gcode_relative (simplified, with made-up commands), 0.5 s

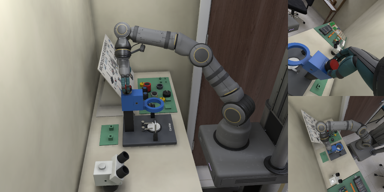R 497 -81 1061, 0 0 -100, 9 100 0, 33, tips 13 17 104, 20 62 105, 5 62 105. Base. Camera 468 766 1597, -4 -82 -57, -100 6 -2

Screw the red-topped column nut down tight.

G91 G1 X-0.1 Y-0.1 Z0.8 A-0.1 B0.1 C-37.8 S16.4
M100 (thumb) -0.2 3.6 -1.3
M100 (index) 0.0 -4.3 -1.1
M100 (middle) 0.2 -4.0 -1.4
